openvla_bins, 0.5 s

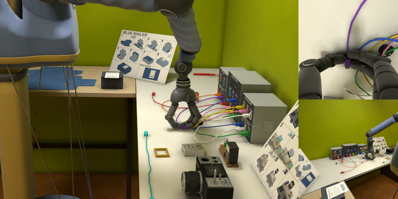R 145 121 1704, 1 98 21, 95 -8 30, 6, tips 0 -18 158, 15 7 159, -15 15 160. Base. Camera 640, 3 -95 -31

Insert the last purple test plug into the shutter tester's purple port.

131 102 122 129 122 126 0 128 128 128 128 128 129 128 128 128 128 128 128
